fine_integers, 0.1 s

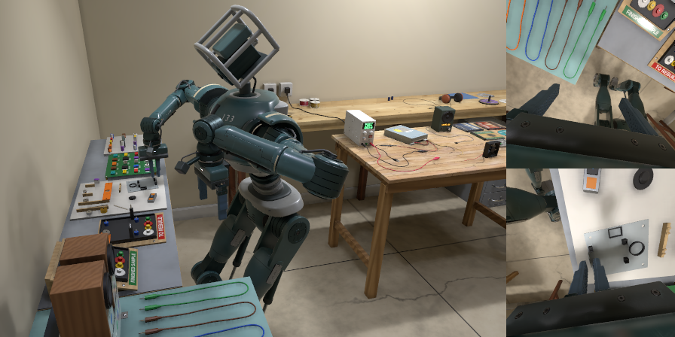R 257 -356 50, 0 0 -100, 99 -16 0, 13. L 283 289 232, 0 0 -100, 0 -100 0, 110. Base. Camera 647 1144 755, -45 -79 -41, -87 49 0
25660,-35599,5015,23877,20410,26,1250,28347,28879,23230,31402,10,-73,11000,0,0,0

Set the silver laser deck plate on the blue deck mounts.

25615,-35569,4722,23866,20423,25,1250,28369,28853,23251,31401,10,-74,11000,-14,9,-1
